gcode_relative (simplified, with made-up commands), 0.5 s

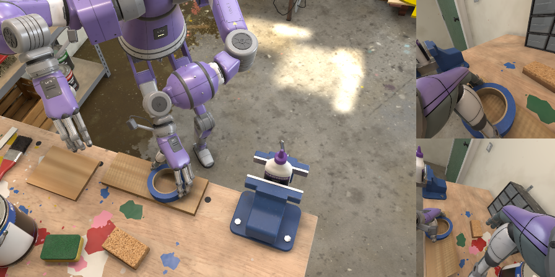R 482 -320 1163, 0 0 -100, 100 0 0, 96, tips 15 -12 123, 21 106 124, 4 106 125, -13 107 122. L 576 -178 923, 17 -39 -91, -92 -39 0, 96, tips 15 15 122, 21 -108 123, 4 -106 125, -13 -101 122. Camera 1063 -197 1793, -54 17 -83, 40 91 -7

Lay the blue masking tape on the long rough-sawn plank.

T2 G91 G1 X0.4 Y0.4 Z0.0
T2 M100 (thumb) 0.4 26.4 -5.2
T2 M100 (index) 0.9 -16.2 -4.1
T2 M100 (middle) -0.1 -8.6 -0.5
T2 M100 (ring) -0.6 -4.4 -0.5
